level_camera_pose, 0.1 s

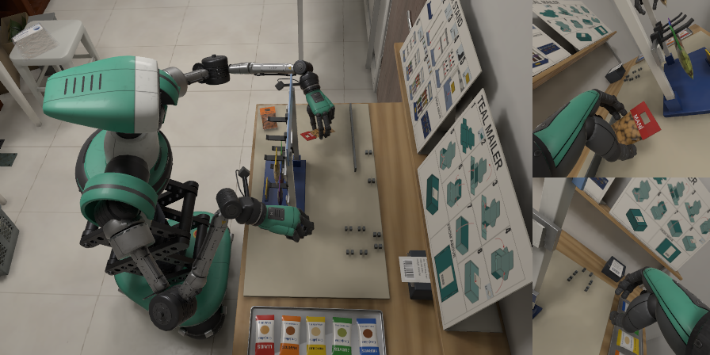R -2 1046 561, 26 97 -1, 96 -26 -5, 30, tips 15 24 125, 23 69 125, 7 69 125, -10 40 66, -21 39 59. L 94 1189 1015, 10 92 -37, -40 38 84, 51, tips 14 -6 124, 24 -72 126, 6 -72 125, -10 -41 57, -22 -42 51. Base. Camera 2079, -6 82 57, 100 7 0
R500761390526597499596474495030t500500500i500500500m500500500r500500500l500500500 L524797504510592463460538584051t500500500i500500500m500500500r500500500l500500500 B500500500

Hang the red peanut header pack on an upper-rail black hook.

Rm500499501 L521797504515588455451546574037t501486499i499507498m500505498r500498499l501501500
